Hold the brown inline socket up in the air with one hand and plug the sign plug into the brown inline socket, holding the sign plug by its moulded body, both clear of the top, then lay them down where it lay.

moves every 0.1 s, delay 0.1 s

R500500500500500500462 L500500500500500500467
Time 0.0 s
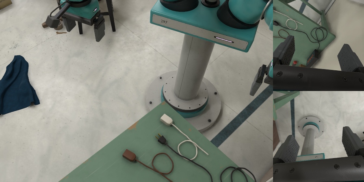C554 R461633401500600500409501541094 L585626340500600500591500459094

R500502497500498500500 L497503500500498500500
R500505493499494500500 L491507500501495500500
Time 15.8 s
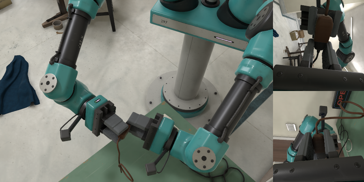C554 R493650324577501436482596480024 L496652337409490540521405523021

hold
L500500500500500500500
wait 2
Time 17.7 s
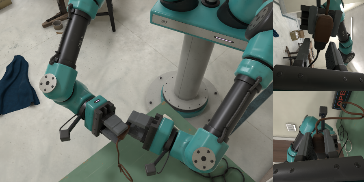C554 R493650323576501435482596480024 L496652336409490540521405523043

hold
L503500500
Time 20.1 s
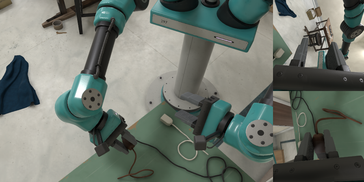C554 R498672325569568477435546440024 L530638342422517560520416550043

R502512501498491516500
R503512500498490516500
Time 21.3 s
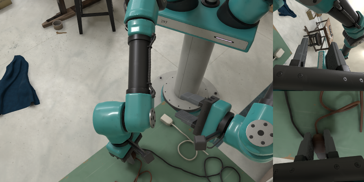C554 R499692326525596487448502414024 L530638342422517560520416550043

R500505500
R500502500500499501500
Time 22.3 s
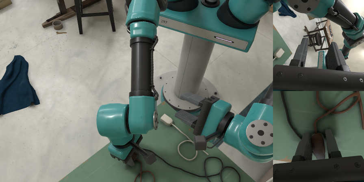C554 R499694326523597487450501413039 L530638342422517560520416550043

hold
hold
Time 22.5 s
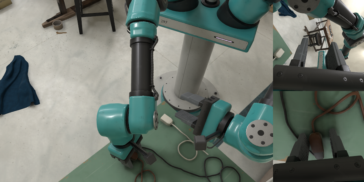C554 R499694326523597487450501413045 L530638342422517560520416550043

hold
R499497500
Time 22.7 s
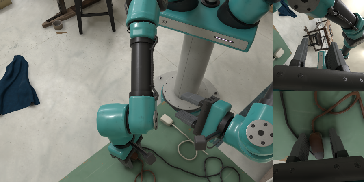C554 R499694326523597487450500413045 L530638342422517560520416550043

R498491501
R495482503
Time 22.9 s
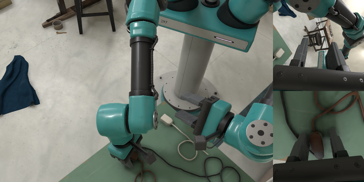C554 R499692326523597487450500414045 L530638342422517560520416550043

R491471505
R487463507
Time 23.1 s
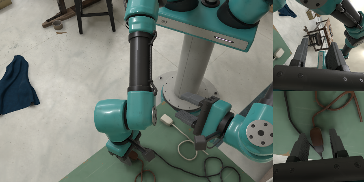C554 R497686327523597487450500414045 L530638342422517560520416550043

R483457509
R482459510
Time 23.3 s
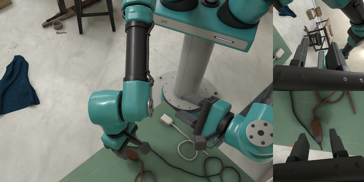C554 R493677329523597487450500413045 L530638342422517560520416550043

R486468508
R491479505500500500500
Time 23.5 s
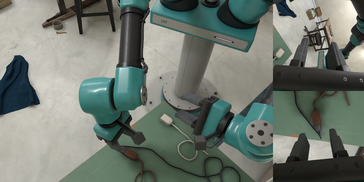C554 R490670330523597487450500414045 L530638342422517560520416550043

R496491502
hold
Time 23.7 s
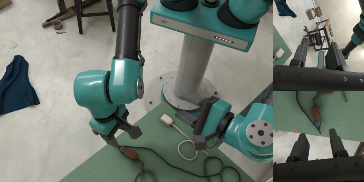C554 R489667331522597487450500414045 L530638342422517560520416550043

R500500500
hold
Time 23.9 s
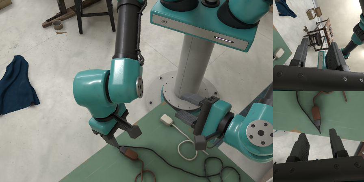C554 R489667331523597487450500414045 L530638342422517560520416550043

hold
hold
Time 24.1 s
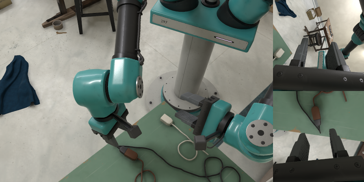C554 R489667331523597487450500414045 L530638342422517560520416550043

hold
hold
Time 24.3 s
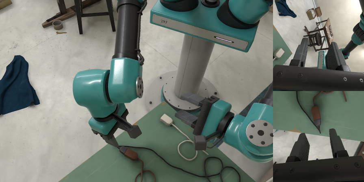C554 R489667331523597487450500414045 L530638342422517560520416550043

hold
hold
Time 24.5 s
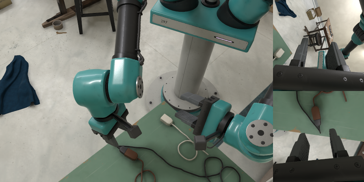C554 R489667331523597487450500414045 L530638342422517560520416550043

done
